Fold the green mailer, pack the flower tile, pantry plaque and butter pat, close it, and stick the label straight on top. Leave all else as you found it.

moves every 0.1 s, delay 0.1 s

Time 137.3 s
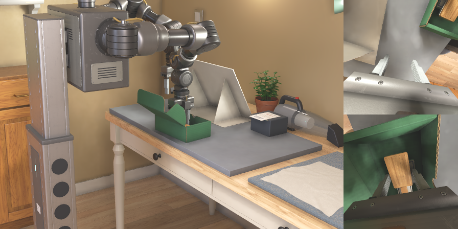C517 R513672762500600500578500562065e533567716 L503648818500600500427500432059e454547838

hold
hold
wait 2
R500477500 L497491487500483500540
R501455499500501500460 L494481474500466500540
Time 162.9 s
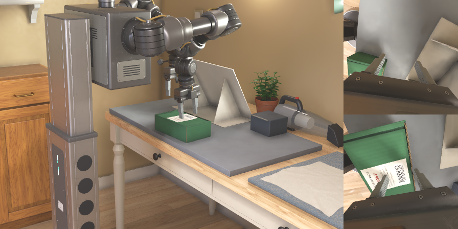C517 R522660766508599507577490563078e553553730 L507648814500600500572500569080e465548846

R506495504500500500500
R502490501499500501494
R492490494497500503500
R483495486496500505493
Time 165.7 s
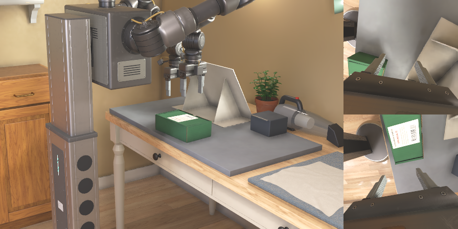C517 R523628735500600500578500563080e563525703 L507649814500600500572500569080e465547846

R500500499 L501499499
R500500499 L501500499
hold
hold
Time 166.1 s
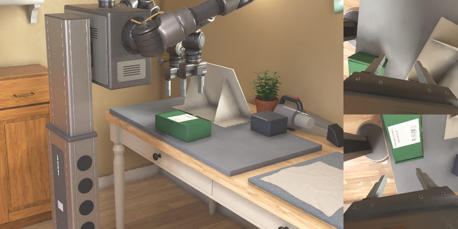C517 R523628735500600500578500563080e563525703 L507648814500600500572500569080e465547846

hold
hold
hold
hold
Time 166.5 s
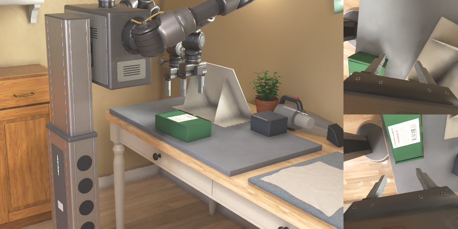C517 R523628735500600500578500563080e563525703 L507648814500600500572500569080e465547846

hold
hold
hold
hold
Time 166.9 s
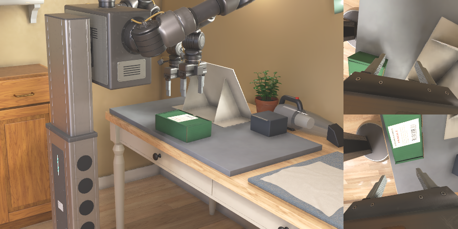C517 R523628735500600500578500563080e563525703 L507648814500600500572500569080e465547846

done
